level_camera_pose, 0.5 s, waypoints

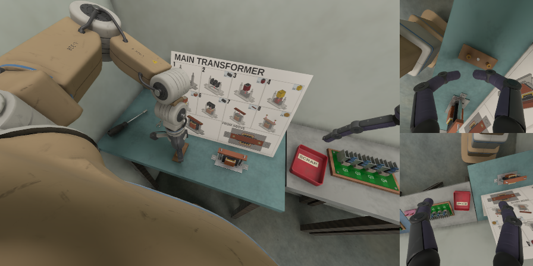R 343 270 138, 0 100 0, -83 0 55, 126, tips 0 -74 146, 0 74 147. L -76 531 283, 1 100 0, -15 0 99, 21, tips 0 19 130, 0 -18 130. Base. Head 34 55. Camera 1497, 0 82 58, 100 0 0
R586568285500600500417500555126t500500500i500500500 L481633321501600500485500599021t500500500i500500500 B500500500 E500500

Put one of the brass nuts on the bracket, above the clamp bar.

L477638321501600500478500597021
